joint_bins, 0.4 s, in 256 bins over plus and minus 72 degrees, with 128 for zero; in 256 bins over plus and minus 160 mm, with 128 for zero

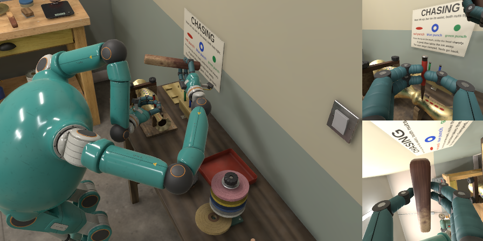R joints 93 72 -49 106 -1 24 -76, 560 -17 315, 19 97 15, -15 18 -97, 26, tips 0 -23 144, 12 20 146, -12 21 146. L joints 162 -2 -123 114 -94 113 83, 446 29 149, 83 55 2, 55 -83 5, 1, tips 0 11 129, 12 -7 131, -12 -7 130. Torso joints 337. Base. Camera 3 -1144 1092, 33 69 -64, 90 -43 1

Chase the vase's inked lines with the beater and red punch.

126 130 130 128 129 130 128 23 128 128 128 128 128 128 128 128 128 129 128 129 127 128 129 127 0 128 128 128 128 128 128 128 128 128 128 128 128 128
